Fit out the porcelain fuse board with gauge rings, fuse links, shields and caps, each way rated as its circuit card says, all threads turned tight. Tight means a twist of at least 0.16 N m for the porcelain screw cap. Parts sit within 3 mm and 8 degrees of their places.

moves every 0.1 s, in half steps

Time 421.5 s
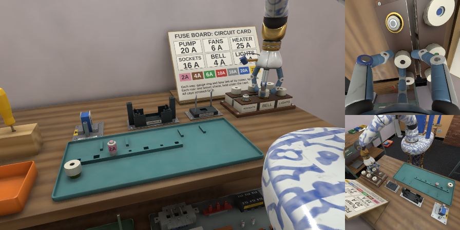C525 R586572452500600500538500593045t500469646i526515646m474515647e560470385

R500500500502386500500
R500498500502388500500
R500498500500388502500e527488500
R500498500500386502500
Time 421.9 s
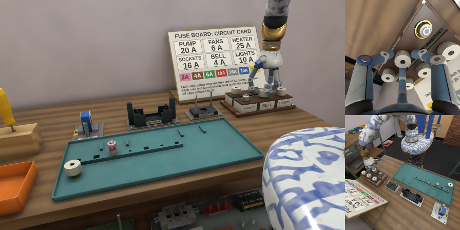C525 R586572452500600500458500591045t500469646i526515646m474515647e566467385

R500500500500386500500
R500498500502388500500
R500496502502388500500
R500498500502388500500
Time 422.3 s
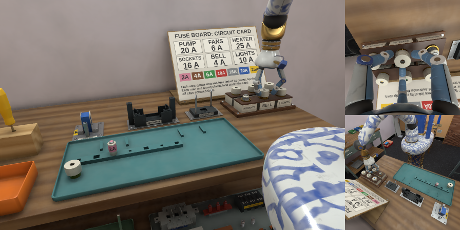C525 R586572452501600500405500531045t500469646i526515646m474515647e572464384

R502500500500386500500e527494500
R502498500500386502500
R500498502500388502500t500505500i496498500m505497500
R500498502502388500500
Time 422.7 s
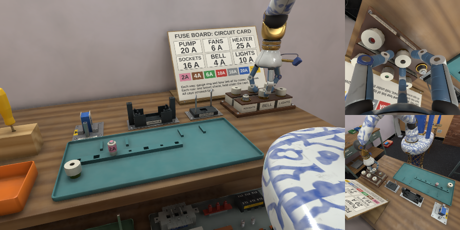C525 R586572452500600500412500452041t500471646i525515646m475514647e579463384

R500498500502410500500i496498500
R500500498500454500500t500505500i496498500m505497500
Rt500505500i501500500m501500500
R502500500
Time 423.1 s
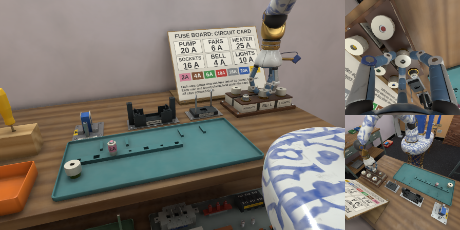C525 R586572452500600500431500427035t500476647i523514647m477512647e582463384

Rt500506497i491494496m510495495
R500500500500526500500t500512494i482489491m520489490
R500502498500568500500t500518490i475485486m527485484e475502499
R500500498500600500500t500515493i479489490m523487488
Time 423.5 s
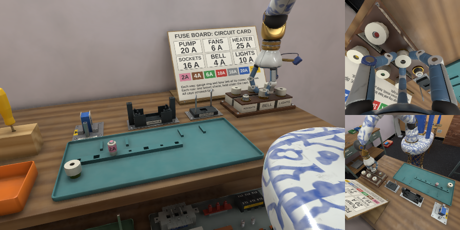C525 R586572452500600500412500452031t500478645i522511646m480512646e580463384

R500500498498612500500t500516493i477489489m523486487
R500500498498614500500t500517492i476489488m523485486
R500500498498614500500
R500502498500614498500i476489488e463510500
